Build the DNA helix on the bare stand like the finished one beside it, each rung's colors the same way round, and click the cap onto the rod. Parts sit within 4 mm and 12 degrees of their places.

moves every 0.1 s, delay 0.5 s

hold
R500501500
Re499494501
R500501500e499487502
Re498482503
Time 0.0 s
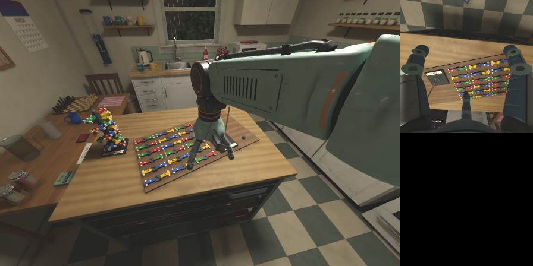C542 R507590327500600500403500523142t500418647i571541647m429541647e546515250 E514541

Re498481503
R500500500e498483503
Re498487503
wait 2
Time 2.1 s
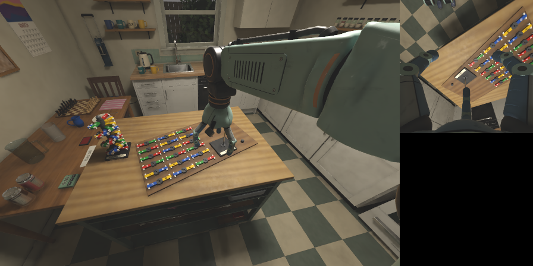C542 R516584338499600499450500587103t500437647i550529647m450529647e546516257 E514541

R520500523500553500500t500511500i490494500m510494500
R520500523500552500500t500512500i489494500m511494500
R520500523501552500500t500512500i491495500m509495500
R519500522501551499500t500512500i495497500m505497500
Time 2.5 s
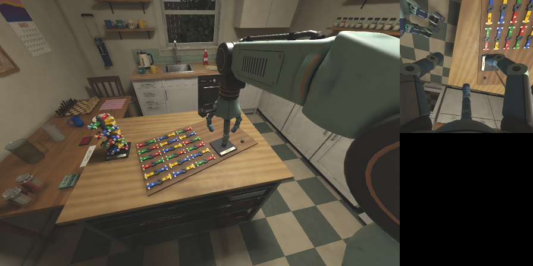C542 R524584348500600500525500597078t500447647i538522647m462522647e547520265 E514541

R518500521500549500500t500512500i497498500m503498500
R516500519501544500500t500503499i495497498m505497498
R511500513501530500500t500509497i485491494m515492494
R505500506500516500500t500503499i497498499m503498499
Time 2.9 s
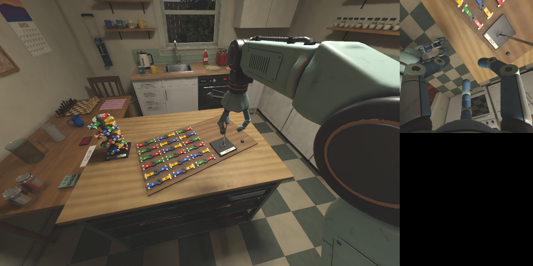C542 R533584358499600500586501551051t500460647i526515647m474515647e548525273 E514541

R502500502t500509498i493496497m507496497
R500500501500502499500t500498501i506503502m494503502
Rt500498502i507504503m493504503
Rt500497502
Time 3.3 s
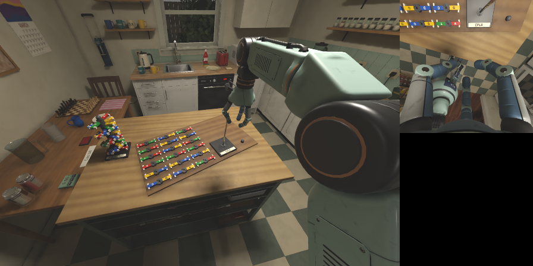C542 R540584367500600500599500485034t500471646i520512646m480512646e549530280 E514541

hold
B503502506
B509504517
B516507529
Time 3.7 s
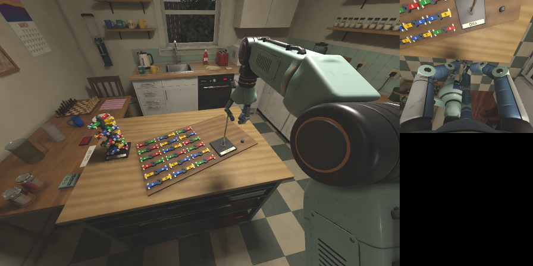C542 R541584368500600500597500475024t500477645i516509644m484509644e549531282 E514541

B522511540
B527514551
B532516560
B536518568
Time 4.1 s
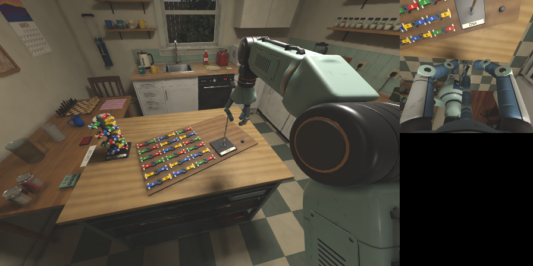C542 R541584368500600500597500476033t500475646i521512647m479512647e549531283 E514541

B538520572
B539522575
B540522577
B540522577
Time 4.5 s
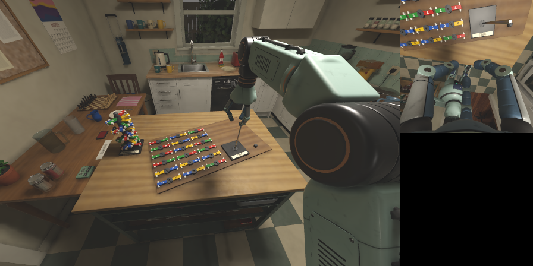C542 R541584368500600500597500476033t500475647i521512647m479512647e547531284 E514541

B538521574
B537520571
B534518565
B530515556
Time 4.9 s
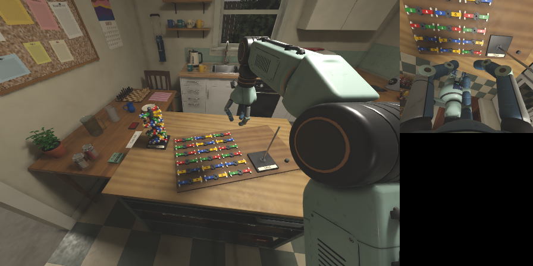C542 R541584368500600500597500476033t500475647i521512647m479512647e547531284 E514541

B525513549
B519510537
B513506525
B507503513
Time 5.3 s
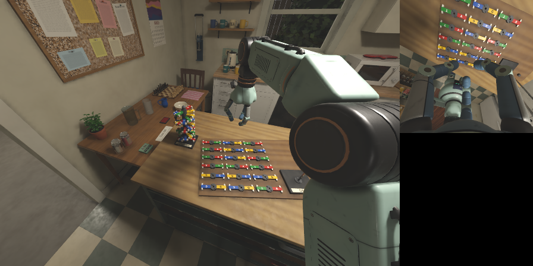C542 R541584368501600500597499476033t500475647i521512647m479512647e548531283 E514541

hold
hold
hold
hold
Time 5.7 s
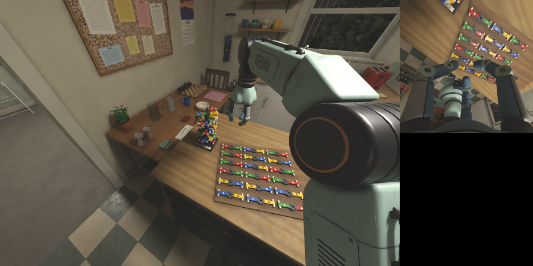C542 R541584368501600500597499476033t500475647i521512647m479512647e549531282 E514541

hold
E498500
E482497
E452491
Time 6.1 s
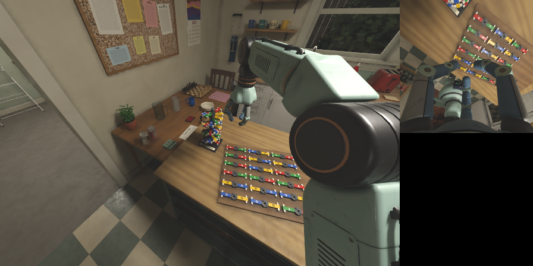C542 R541584368500600500597500476033t500475647i521512647m479512647e549531282 E514541

E418485
E393480
E385479
E397481
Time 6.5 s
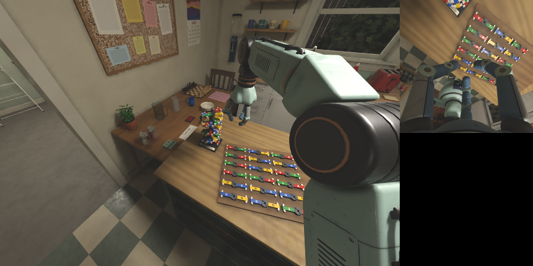C542 R540584368500600500597500476033t500475647i521512647m479512647e549531282 E513541

E425487
hold
hold
hold
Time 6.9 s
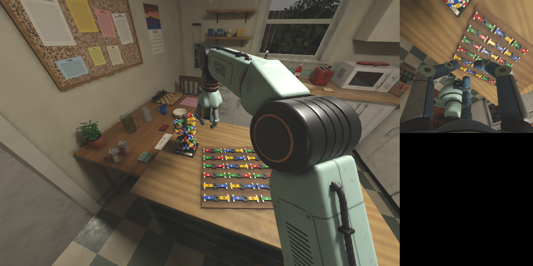C538 R491585372500600500599500510033t500475647i521512647m479512647e529532294 E494538

hold
hold
hold
hold
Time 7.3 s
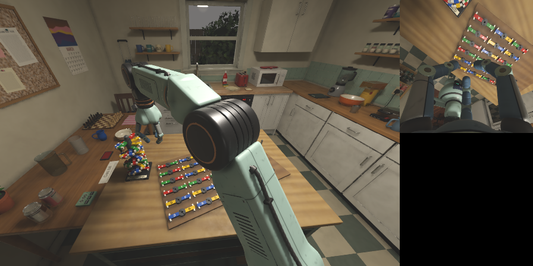C535 R448586362500600500592500540033t500475647i521512647m479512647e508533299 E476535

R496501498500499500500
R492503495
R493514496500499500500
R497527499
R499541500
R500551500
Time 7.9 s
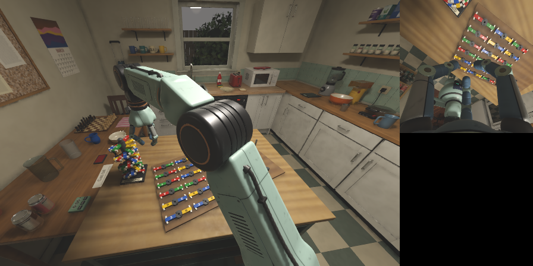C535 R446587361500600500591500542033t500475647i521512647m479512647e507533299 E475535

R500556500
R500557501
R500558501
R500556500
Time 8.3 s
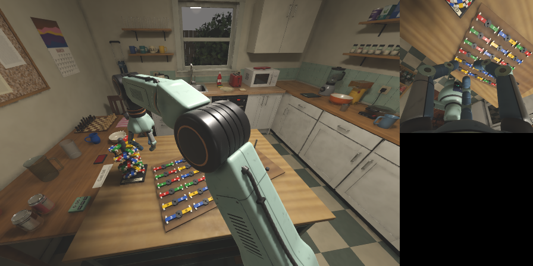C535 R444598360500600500590500543033t500475647i521512647m479512647e506533299 E475535

R500556500
R500556500
R499554500
R499548500
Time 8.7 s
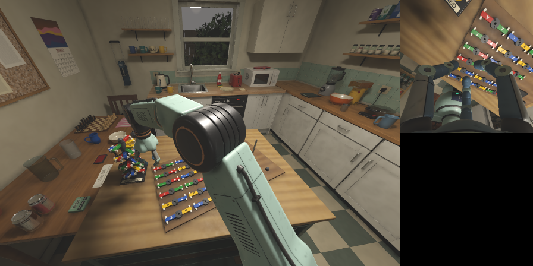C535 R444622360501600500591500542034t500475647i521512647m479512647e504536301 E475535

R500533500
R501519500
R500507500
hold
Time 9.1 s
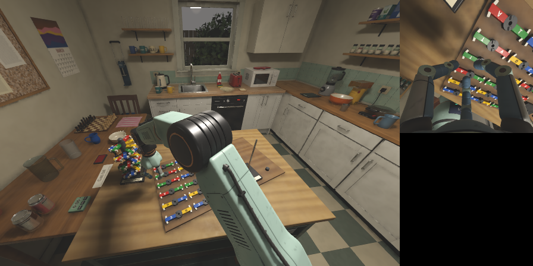C535 R444647360501600500591499542034t500475647i521512647m479512647e499543306 E475535

hold
hold
R501502499500499500500
R502506499
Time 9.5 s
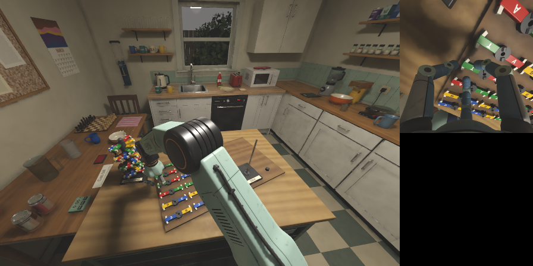C535 R444657360500600500591500542034t500475647i521512647m479512647e497547308 E475535

R502511499
R501514499t500506500i494497500m505497500
R501512500t500504500i497498499m503498499
R500508500t500510496i486492494m514492494
R500503500t500505500i495497500m504497500
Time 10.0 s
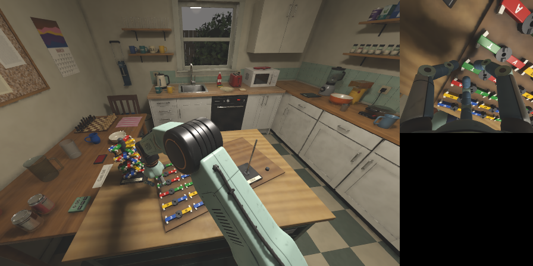C535 R444658360500600500590500543034t500475647i521512647m479512647e497547309 E475535

Rt500503501i498499501m502499501
Rt500503499i495498498m505498498
R500500500t500512493i482491489m518491489
R500496500t500520487i473485479m527485479
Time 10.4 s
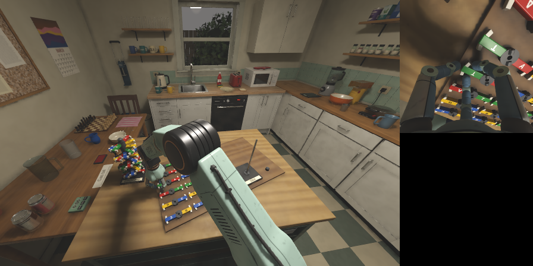C535 R445662360500600500590500543021t500481646i516509645m484509645e496549310 E475535

R500489500
R501475500
R503460500
R514448500i474486481
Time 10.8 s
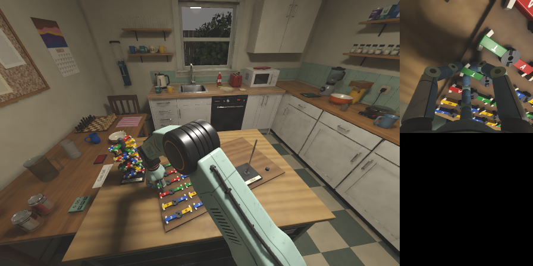C535 R445663359500600500590500543016t500484645i514507645m486507645e496549310 E475535

R526444500
R539443500
R548447499
R553449500
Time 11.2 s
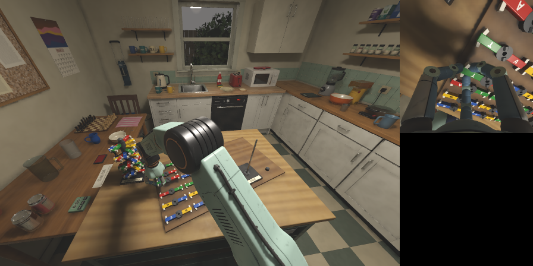C535 R445652360500600500590500543013t500485644i513507644m487507644e499544307 E475535

R553451500
R553451500
R553450499
R556452500t500517490i474487480m526487481
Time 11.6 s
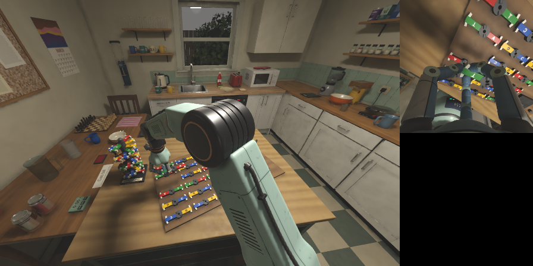C535 R460628360500600501590500543013t500485644i513507644m487507644e513530299 E475535

R557458500
R559472500
R560485500499501499500
R562494500
